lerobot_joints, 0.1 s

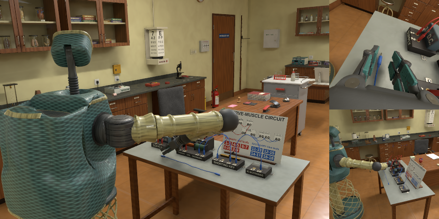R joints 90 50 63 102 -39 -21 111, 762 -97 58, 20 78 -59, 97 -25 0, 36. Torso joints 679. Base. Camera -933 -927 817, 87 43 -24, 43 -90 -4
{"j1.pos": 89.9, "j2.pos": 50.0, "j3.pos": 63.2, "j4.pos": 101.9, "j5.pos": -39.2, "j6.pos": -21.4, "j7.pos": 111.4, "grip.pos": 32, "t1.pos": 679.4, "forward.pos": 0.0, "left.pos": 0.0, "turn_left.pos": 0.0}

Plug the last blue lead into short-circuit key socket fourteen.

{"j1.pos": 89.4, "j2.pos": 50.2, "j3.pos": 63.7, "j4.pos": 101.9, "j5.pos": -39.0, "j6.pos": -21.3, "j7.pos": 110.9, "grip.pos": 32, "t1.pos": 679.5, "forward.pos": -0.3, "left.pos": 0.0, "turn_left.pos": 0.0}
